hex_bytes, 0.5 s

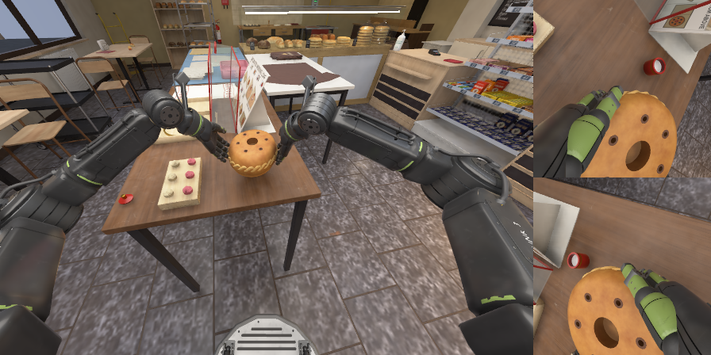R -22 300 473, -89 32 33, 44 78 44, 28, tips 56 104 74, 26 142 99, 3 153 102, -17 144 98, -40 124 85. L -78 297 476, 92 32 22, 39 -78 -49, 29, tips 56 -104 74, 27 -144 96, 5 -153 103, -18 -144 98, -40 -125 83. Base. Camera 479, 0 70 71, 100 0 0

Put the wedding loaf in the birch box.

7FF7FE7FE800800800DB880080080080480B7F38008008007FD80D7F58008008007FE803800800800800D9F8008008008008008008008008007F67F17F680080080080C9237D4
